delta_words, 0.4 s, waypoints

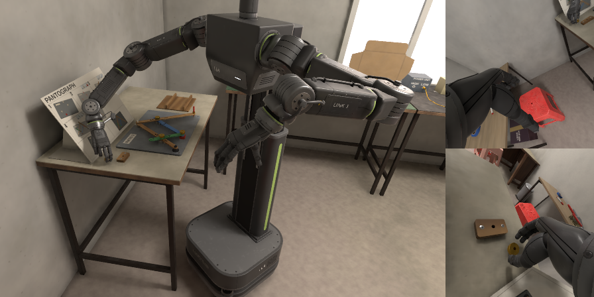R -434 676 997, 0 100 0, 53 0 -85, 35, tips 12 16 104, 20 63 105, 5 63 105, -8 34 56, -18 33 50. L 60 385 568, 0 100 0, 99 0 16, 81, tips 13 10 103, 18 -89 104, 3 -90 105, -11 -90 102, -24 -88 86. Base. Camera 699, 3 52 85, 100 -6 0

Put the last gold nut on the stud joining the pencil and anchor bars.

R left 1 down 10 away 2 tipaway 0 close 1t500500500i500500500m500499500r500500500l500500499 L right 0 B500500500
